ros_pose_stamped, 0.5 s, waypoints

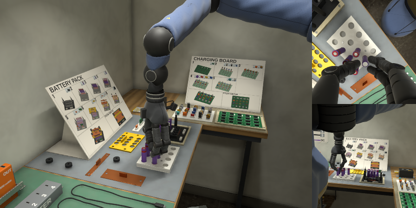R 678 -93 877, 1 1 -100, -70 72 0, 18, tips 0 -21 177, 15 20 178, -15 19 178. Base. Camera 459 615 1320, 27 -90 -35, -96 -30 1
pose: {position: {x: 0.6778, y: -0.0926, z: 0.8769}, orientation: {x: -0.376, y: 0.927, z: 0.002, w: 0.004}}
gripper: {position: 0.0180}
thumb: {thumb_x: 0.0000, thumb_y: -0.0210, thumb_z: 0.1766}
index: {index_x: 0.0152, index_y: 0.0195, index_z: 0.1780}
middle: {middle_x: -0.0152, middle_y: 0.0195, middle_z: 0.1780}
base: {forward: 0.0000, left: 0.0000, turn_left: 0.000}

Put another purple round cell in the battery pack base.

pose: {position: {x: 0.6771, y: -0.0926, z: 0.8760}, orientation: {x: -0.376, y: 0.927, z: 0.002, w: 0.005}}
gripper: {position: 0.0082}
thumb: {thumb_x: 0.0000, thumb_y: -0.0160, thumb_z: 0.1766}
index: {index_x: 0.0152, index_y: 0.0146, index_z: 0.1780}
middle: {middle_x: -0.0152, middle_y: 0.0145, middle_z: 0.1780}
